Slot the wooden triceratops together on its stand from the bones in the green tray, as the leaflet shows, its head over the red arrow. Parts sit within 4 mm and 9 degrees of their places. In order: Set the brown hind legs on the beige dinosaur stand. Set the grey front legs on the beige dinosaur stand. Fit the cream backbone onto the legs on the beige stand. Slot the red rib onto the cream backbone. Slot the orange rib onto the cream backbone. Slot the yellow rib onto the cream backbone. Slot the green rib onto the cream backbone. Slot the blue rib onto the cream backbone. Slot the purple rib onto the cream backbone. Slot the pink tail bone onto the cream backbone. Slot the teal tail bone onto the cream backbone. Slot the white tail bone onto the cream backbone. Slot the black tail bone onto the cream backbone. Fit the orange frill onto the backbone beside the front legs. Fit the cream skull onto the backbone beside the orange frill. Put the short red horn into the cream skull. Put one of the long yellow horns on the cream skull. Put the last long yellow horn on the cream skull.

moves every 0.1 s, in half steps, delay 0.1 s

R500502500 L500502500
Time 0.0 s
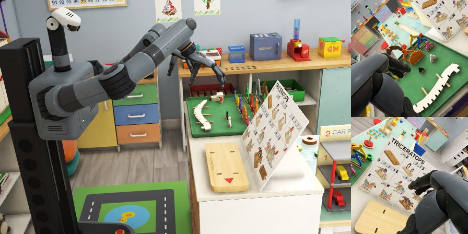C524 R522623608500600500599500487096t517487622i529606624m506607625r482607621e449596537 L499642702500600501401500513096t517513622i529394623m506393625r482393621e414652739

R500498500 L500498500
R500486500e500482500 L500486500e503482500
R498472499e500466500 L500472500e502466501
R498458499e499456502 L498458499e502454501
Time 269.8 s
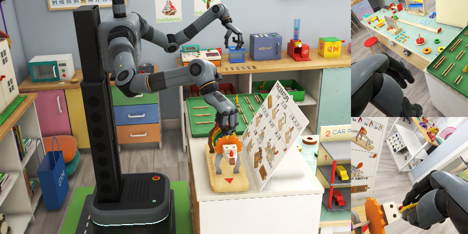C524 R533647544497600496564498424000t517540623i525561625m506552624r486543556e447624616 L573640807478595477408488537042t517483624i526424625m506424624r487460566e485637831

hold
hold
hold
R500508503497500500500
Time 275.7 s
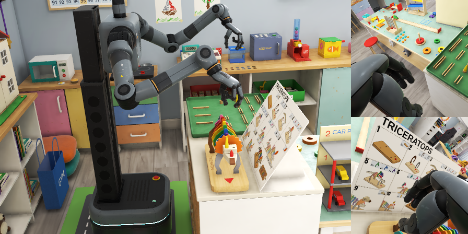C524 R548651622501600494587496450031t516523623i526570625m506570625r487540567e443640623 L573640807478595477408488537042t517483624i526424625m506424624r487460566e485637831

R519530601501486498500
R521532602503486500500
R521532602503486500500
R521532602501486498500
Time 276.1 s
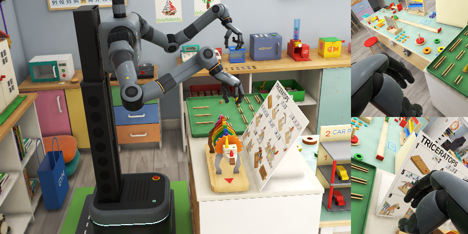C524 R552657644502600495591496459031t516523623i526570625m506570625r487540567e448643627 L573640807478595477408488537042t517483624i526424625m506424624r487460566e485637831

R521530602501486498500
R521530602501486498500
R521532602503486500500
R521532602503486500500e541512535
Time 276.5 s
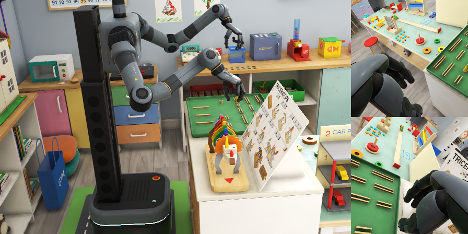C524 R557664666503600496595495469031t516523623i526570625m506570625r487540567e456647634 L573640807478595477408488537042t517483624i526424625m506424624r487460566e485637831

R521530602501486498500e543510536
R520530599501488498500e541510541
R521532602501486498500
R521530602501486498500
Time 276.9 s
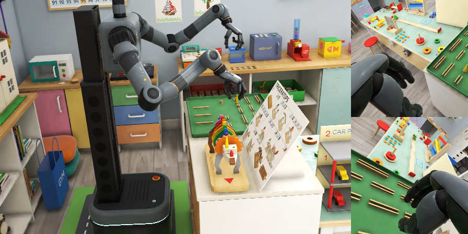C524 R562671691504600497598495480031t516523623i526570625m506570625r487540567e467651645 L573640807478595477408488537042t517483624i526424625m506424624r487460566e485636831

R521530602503486500500
R519530601503486500500
R521532602503486497500
R521530602503486497500
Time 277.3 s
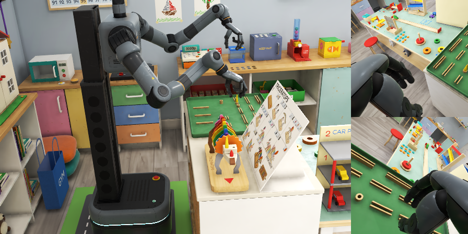C524 R565676710504600498599496489031t516523623i526570625m506570625r487540567e473652654 L573640807478595477408488537042t517483624i526424625m506424624r487460566e485637831

R517528597501488498500e535494554
R518528589501488498500e534492550
R516524577501490498500e526492546
R510520559501492498500
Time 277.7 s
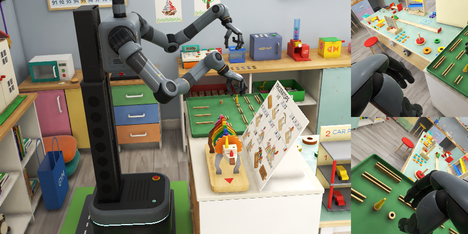C524 R570683734505600499600495499031t516523623i526570625m506570625r487540567e482652669 L573640807478595477408488537042t517483624i526424625m506424624r487460566e485637831

R507510532
R502504510
hold
hold
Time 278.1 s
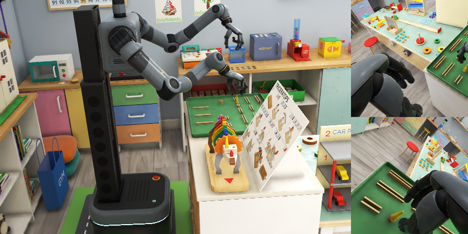C524 R571684740506600500600494502031t516523623i526570625m506570625r487540567e483651672 L573640807478595477408488537042t517483624i526424625m506424624r487460566e485636831

hold
hold
R500520500t500505500i499494500m500495500
R500536500
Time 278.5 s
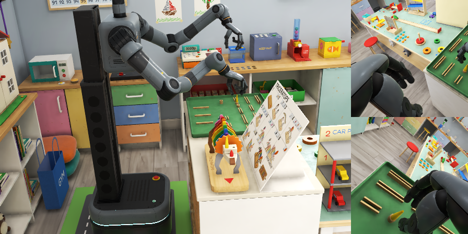C524 R571685740506600500600494502031t516523623i526570625m506570625r487540567e483651672 L573640807478595477408488537042t517483624i526424625m506424624r487460566e485636831

R500542500i499494500m500494500
R501538498t500504501i499494500m500494500
R500530500i499494500m500494500
R497520500t500504500i499494500m500494500
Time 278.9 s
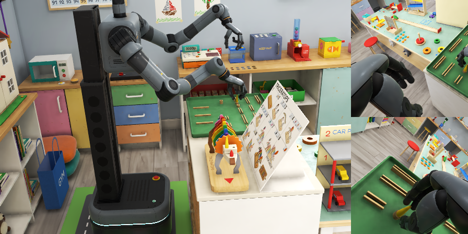C524 R571692739506600500600494502019t517528623i525563625m506564625r487540567e481653672 L573640807478595477408488537042t517483624i526424625m506424624r487460566e485636831

R498512499t500506500i499494500m500494500
Rt500506500i499494500m500494500
R500502500t500505500i500499500m500494500
Rt500502499i500496498m500499499
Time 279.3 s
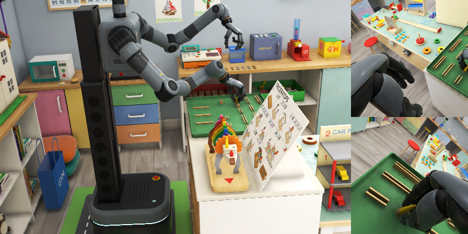C524 R571694739506600500600494502007t516534624i524558626m506556625r487540567e481653673 L573640807478595477408488537042t517483624i526424625m506424624r487460566e485636831

Rt501507497i499493497m500498498r500500499
Rt502511496i499490497m500497497r500500497
Rt502514496i499490497m500495498
R500500500r500500497
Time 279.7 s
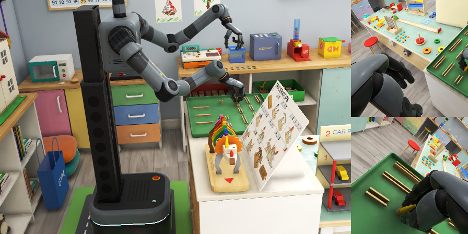C524 R571694740506600500600494502003t516535623i524558626m506552623r487540565e481653673 L573640807478595477408488537042t517483624i526424625m506424624r487460566e485636831

R500488500i499489496r500500497
R500476500t503511497i499488496r500500497
R500464500r500500497
R500458500
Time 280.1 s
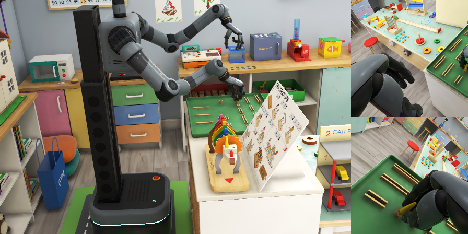C524 R571691740506600500600494502001t515537623i524558626m506549622r487540561e482653672 L573640807478595477408488537042t517483624i526424625m506424624r487460566e485636831

R500458500r500500497
R500464500e512488492
R500480500
Rt504511497r500501499
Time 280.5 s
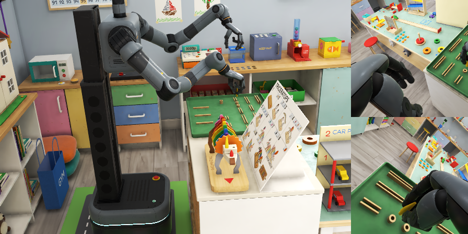C524 R571682740506600500600494502001t515537623i524558626m506549622r487540558e484651671 L573640807478595477408488537042t517483624i526424625m506424624r487460566e485637831

hold
hold
R495496475500504500500r500501499
R490492444502508501500
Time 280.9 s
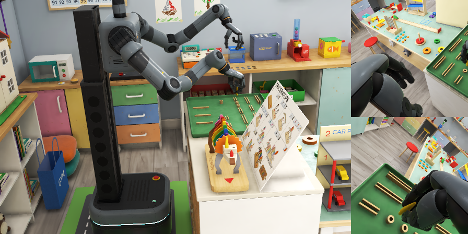C524 R571682740506600500600494502001t515537623i524558626m506549622r487541558e484651672 L573640807478595477408488537042t517483624i526424625m506424624r487460566e485637831

R485488422502512501500
R483484409500514500500
R482482401500514500500
R484484399500516500500e466498439
